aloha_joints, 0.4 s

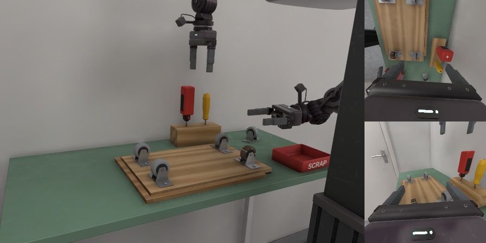R joints 30 49 -97 79 19 51 -141, 354 -77 158, 17 98 -7, 99 -17 2, 110. L joints 95 18 -108 83 -74 6 70, 513 67 303, 0 0 -100, 100 8 0, 110. Torso joints 945. Base. Camera -422 479 371, 91 -34 -25, -34 -94 4
[1.651, 0.321, -1.882, 1.454, -1.294, 0.110, 1.220, 1.00, 0.515, 0.861, -1.687, 1.377, 0.323, 0.895, -2.456, 1.00, 0.945, 0.000, 0.000, 0.000]

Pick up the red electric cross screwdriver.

[1.646, 0.238, -2.003, 1.262, -1.190, 0.191, 1.130, 0.64, 0.512, 0.854, -1.685, 1.365, 0.324, 0.900, -2.455, 1.00, 0.947, 0.000, 0.000, 0.000]
